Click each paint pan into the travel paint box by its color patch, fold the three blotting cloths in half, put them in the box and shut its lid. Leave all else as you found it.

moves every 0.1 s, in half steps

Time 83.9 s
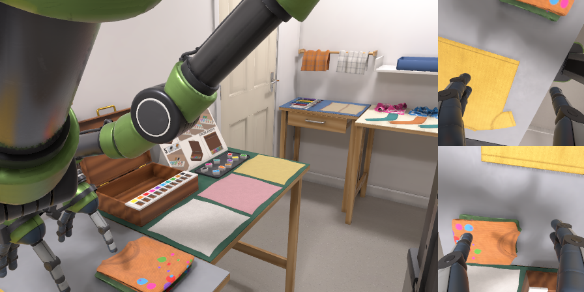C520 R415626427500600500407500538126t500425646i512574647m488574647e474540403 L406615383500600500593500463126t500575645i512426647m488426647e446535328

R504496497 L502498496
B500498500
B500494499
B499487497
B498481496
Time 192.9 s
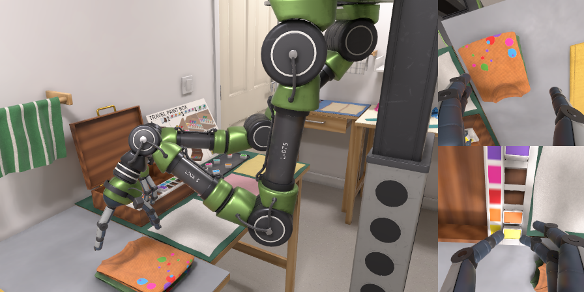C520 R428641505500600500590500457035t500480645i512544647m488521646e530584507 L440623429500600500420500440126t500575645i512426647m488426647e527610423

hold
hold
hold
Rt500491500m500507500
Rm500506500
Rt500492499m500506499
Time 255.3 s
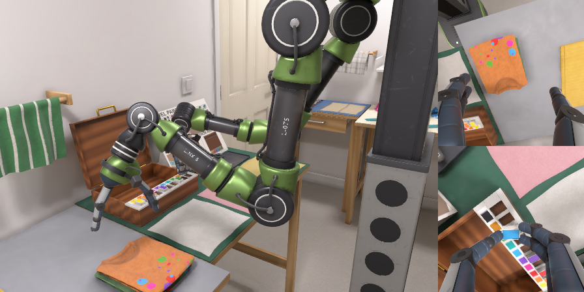C520 R458633549500600500549500413024t500479645i512521646m488520646e552586520 L440610430500600500420500440126t500575645i512426647m488426647e527597423

R471502456499452501500
R472504455499452501500
R472502455499452501500
R473502456499452501500
R472502458499454501500
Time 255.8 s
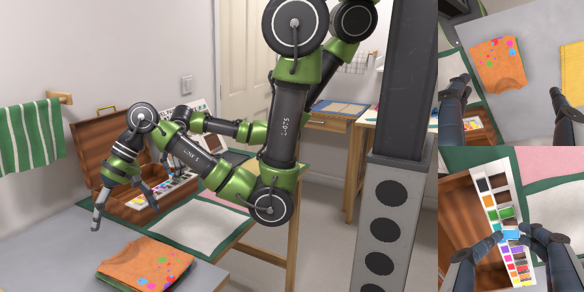C520 R452634540500600500573500432024t500479645i512521646m488520646e551586519 L440610430500600500420500440126t500575645i512426647m488426647e527597423

R473502459500456500500
R480510469501468501500
R491518484
R499522496
R503520500499498501500
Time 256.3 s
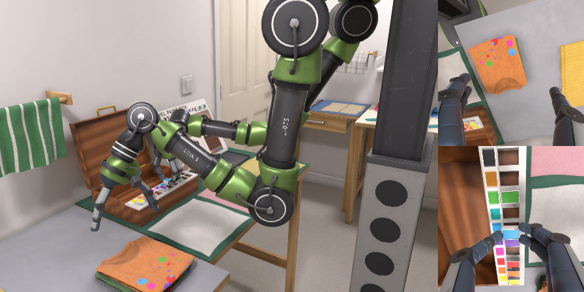C520 R448637535500600500586500448024t500479645i512521646m488520646e550585518 L440610430500600500420500440126t500575645i512426647m488426647e527597423

R503512500
hold
hold
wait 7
R504500502500498500500
R506500500
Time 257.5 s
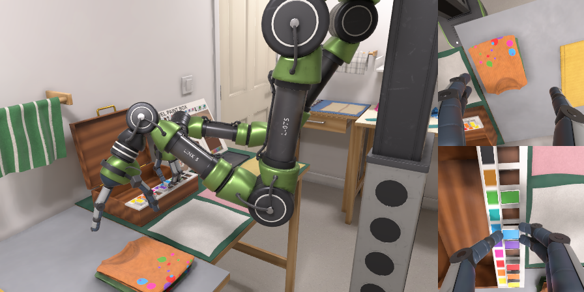C520 R448638535500600500586500449024t500479645i512521646m488520646e550585518 L440610430500600500420500440126t500575645i512426647m488426647e527597423

R507504502
R504506502500498500500
R503506500
R503504500
R503504500
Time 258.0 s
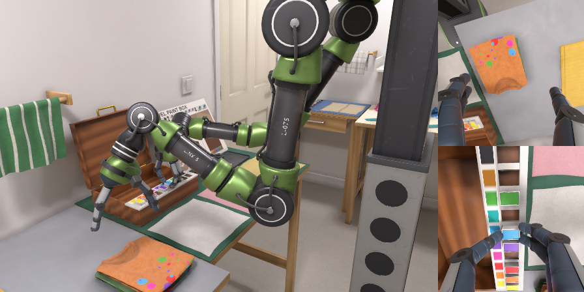C520 R449640535500600500587500450024t500479645i512521646m488520646e550586518 L440610430500600500420500440126t500575645i512426647m488426647e527597423

R503504500
R503504500
R503504500
R501504501
R503504500
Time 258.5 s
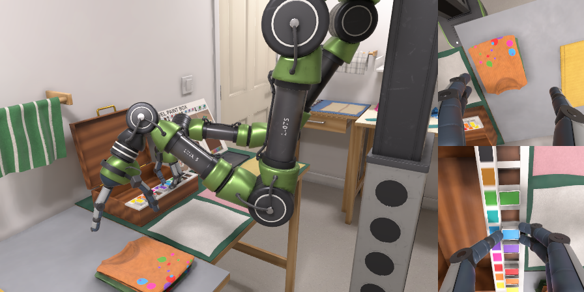C520 R449641535500600500587500450024t500479645i512521646m488520646e550586518 L440610429500600500420500440126t500575645i512426647m488426647e527597423

R504506502
hold
hold
R501500501
hold
hold
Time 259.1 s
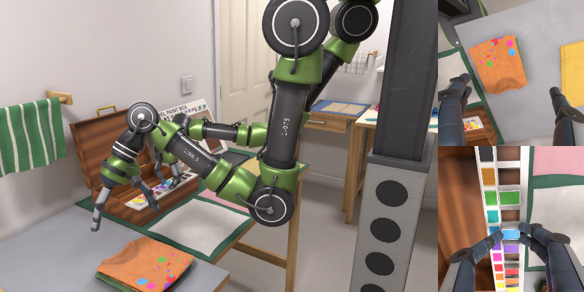C520 R448641535500600500587500450024t500479645i512521646m488520646e550585518 L440610429500600500420500440126t500575645i512426647m488426647e527597423

R503500500
hold
hold
Rt500510497i500492498m500492497
Rt500502499i500498499m500498499
Rt500499500i500501500m500501500
Rt500498500i500502500m500502500
Rt500497500i500503500m500503500
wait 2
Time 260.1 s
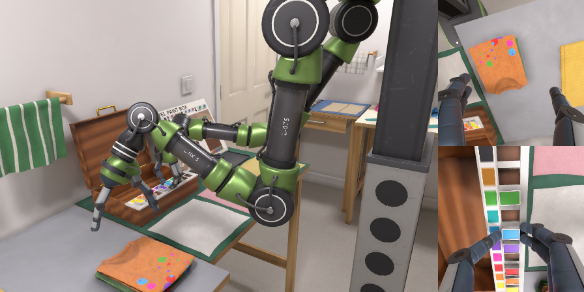C520 R448641535500600500587500450030t500476645i512523646m488522646e550585518 L440610430500600500420500440126t500575645i512426647m488426647e527597423

Ri500502500m500502500
R503496500
R504488502t500499500
R503480500500502500500t500499500
R503476500500508500500m500501500
R501478499501514501500
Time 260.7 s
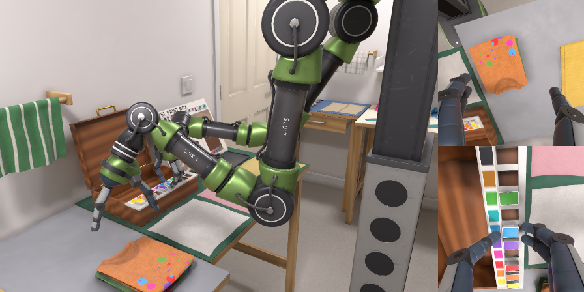C520 R449638535500600500585500448033t500474645i512525646m488524646e550586518 L440610430500600500420500440126t500575645i512426647m488426647e527597423

hold
hold
hold
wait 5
Rt500505500i500495500m500495500
Rt500511500i500489500m500489500
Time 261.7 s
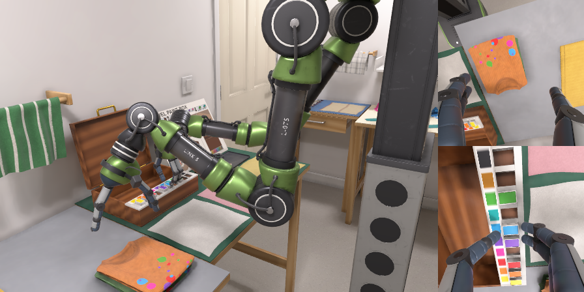C520 R449637535500600500583501445032t500475645i512524646m488524646e550585517 L440610430500600500420500440126t500575645i512426647m488426647e527597423

Rm500489500
Rt500510500i500489500m500490500
R504498502t500503499i500498499m500498499
Rt500500501i500500501m500499500
Rt500501500i500499500m500499500
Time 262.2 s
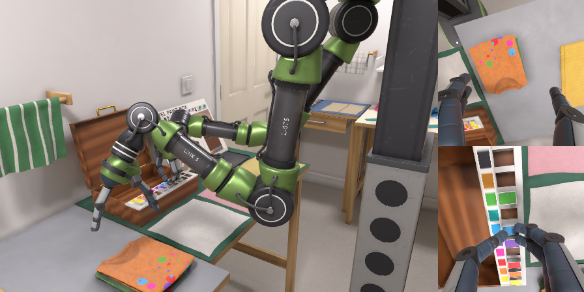C520 R449637535500600500583501445010t500486645i512514646m488513646e550585517 L440610430500600500420500440126t500575645i512426647m488426647e527597423

R503500500t500507498i500494499m500494499
Rt500503500i500496500m500497500
Rt500505499i500496499m500497499
Rt500498502i500501501m500501501
Ri500501501
Rt500498501
hold
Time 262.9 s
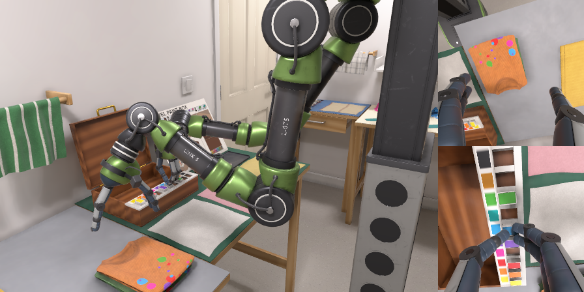C520 R449637535500600500583501445005t500489646i512511647m488511646e550585517 L440610430500600500420500440126t500575645i512426647m488426647e527597423

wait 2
R503502500
R503504500
R503506500
R503506500
R503506500
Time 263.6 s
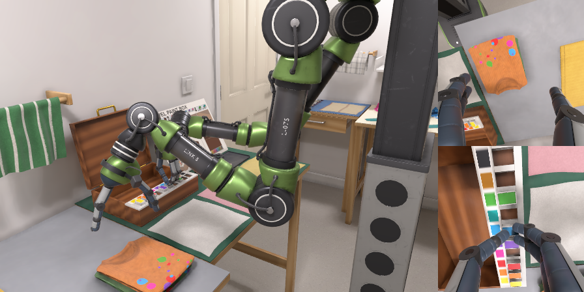C520 R449638535500600500583501445005t500489645i512511647m488511647e550585517 L440610429500600500420500440126t500575645i512426647m488426647e527597423

R503510500
R503512500499500499500i500499500
R503514500
R503516500t500499500
R503518500
